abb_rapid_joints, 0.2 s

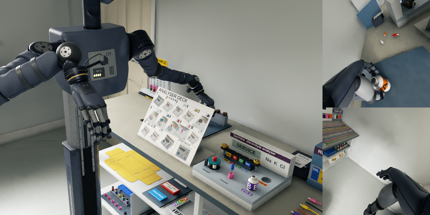R joints 68 61 -46 126 64 -96 53, 487 -256 458, 0 0 -100, 100 0 0, 96, tips 15 -12 123, 21 106 124, 4 106 125, -13 107 122, -28 104 102. L joints -41 38 63 46 96 -58 -79, 47 752 69, 0 0 -100, -95 -32 0, 50, tips 15 -14 124, 24 -79 125, 6 -79 126, -10 -40 66, -22 -39 60. Torso joints 917. Base. Camera 1260 -699 894, -69 62 -39, 66 75 3
T_ROB_R: MoveAbsJ [67.8,61.2,-45.6,125.9,63.7,-95.6,52.9], vmax, fine, tool0;
T_ROB_R: g_MoveTo 96.0;
T_ROB_R: Set_thumb [15.0,-12.1,123.0];
T_ROB_R: Set_index [21.1,105.7,124.2];
T_ROB_R: Set_middle [4.0,106.3,125.3];
T_ROB_R: Set_ring [-12.5,106.7,121.6];
T_ROB_R: Set_little [-28.1,104.4,102.2];
T_ROB_L: MoveAbsJ [-41.2,38.3,63.0,46.3,96.0,-58.2,-79.0], vmax, fine, tool0;
T_ROB_L: g_MoveTo 49.8;
T_ROB_L: Set_thumb [15.4,-13.9,124.3];
T_ROB_L: Set_index [23.6,-78.6,125.4];
T_ROB_L: Set_middle [6.1,-78.6,125.6];
T_ROB_L: Set_ring [-9.8,-40.3,65.8];
T_ROB_L: Set_little [-21.5,-38.8,59.6];
Set_torso [917.2];
Set_base [0.0,0.0,0.0];

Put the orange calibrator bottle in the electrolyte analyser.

T_ROB_R: Set_thumb [14.9,-12.0,123.1];
T_ROB_L: MoveAbsJ [-40.6,38.6,62.8,45.2,96.0,-58.2,-79.7], vmax, fine, tool0;
T_ROB_L: g_MoveTo 41.2;
T_ROB_L: Set_thumb [15.4,-17.0,124.3];
T_ROB_L: Set_index [23.6,-73.6,125.4];
T_ROB_L: Set_middle [6.1,-72.6,125.6];
T_ROB_L: Set_little [-21.1,-39.3,59.2];
